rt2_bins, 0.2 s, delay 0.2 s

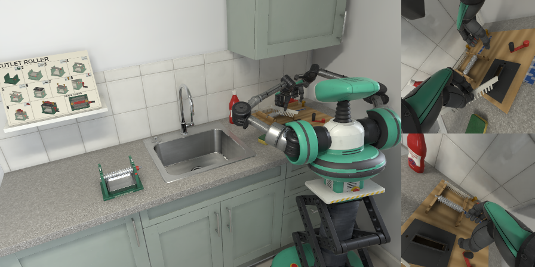R 605 -80 1096, -1 0 -100, 99 15 -1, 53, tips 15 13 124, 21 81 125, 4 82 125, -12 82 121, -27 84 110. L 502 52 1090, 0 0 -100, -97 25 0, 0, tips 16 -40 124, 21 -55 126, 5 -52 125, -12 -50 121, -27 -50 109. Base. Camera -980 808 1805, 87 -15 -47, -20 -98 -7

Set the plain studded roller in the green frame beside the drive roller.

0 154 145 110 128 128 133 113 128 128 128 128 128 128 128 128 128 128 128 128 128 128 128 128 128 128 128 128 128 255 128 128 128 128 128 128 128 128 128 128 128 128 128 128 128 128 128 128
